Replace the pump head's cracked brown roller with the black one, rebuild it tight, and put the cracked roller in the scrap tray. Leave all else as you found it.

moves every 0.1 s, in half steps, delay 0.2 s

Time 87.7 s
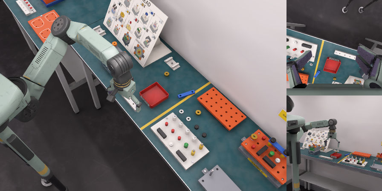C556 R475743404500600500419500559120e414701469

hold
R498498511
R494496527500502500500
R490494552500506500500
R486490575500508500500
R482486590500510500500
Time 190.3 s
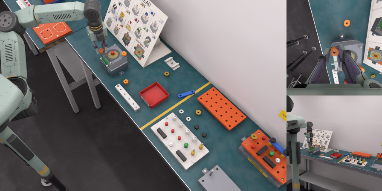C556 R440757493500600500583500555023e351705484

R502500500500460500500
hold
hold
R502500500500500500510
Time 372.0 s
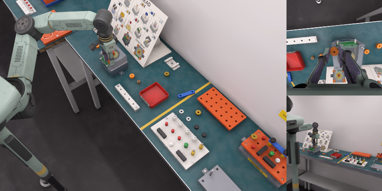C556 R453757476500600499457500590024e366717489

hold
R498500500500502500513
hold
hold
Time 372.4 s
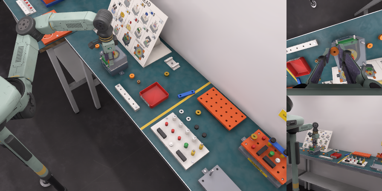C556 R453757476500600500467500594023e367718489

hold
hold
hold
R500490500
R500472500
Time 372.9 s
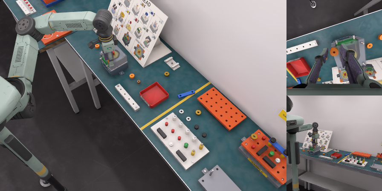C556 R453757476500600500467500595036e366718489

R499456506500482500500
R494448515500448500500
R487458534500422500500
R479478560500406500500
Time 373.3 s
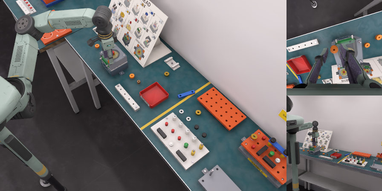C556 R453751476500600500462500593036e367715488

R474496575500402500500
R471500582500400500500e468474489
R470500580500400502500
R468500580502398502500
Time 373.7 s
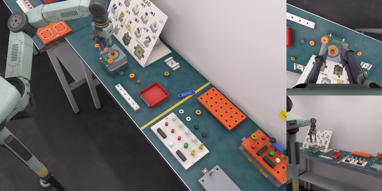C556 R449745488500600499412500548036e361708486

R472502577502400500500
R472502579502398500500
R473508571502402500500
R476516565502400500500
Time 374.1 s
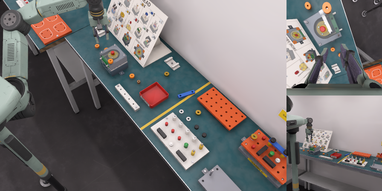C556 R442746506500600499404500473036e357704484

R481526556500400500500
R483536547500400500500
R486546537502398502500e493524509
R488556528502398502500
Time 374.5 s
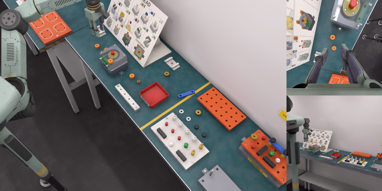C556 R437749520500600499449499414036e356702483

R495566517502402500500
R497568509502408500500
R499560504500426500500
R498540502500456500500
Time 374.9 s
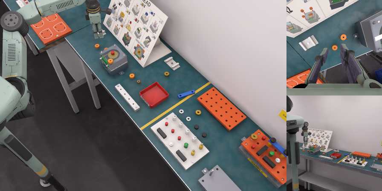C556 R434761527500600500523500403036e355707485

R500524498500478500500
R500510498
hold
R500500500500500500500
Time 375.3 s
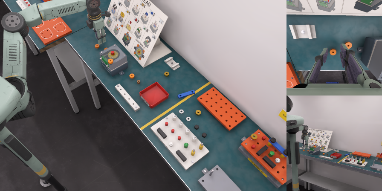C556 R434771527500600500558500419036e354709486

hold
hold
R489500496
R478500491
R476498490
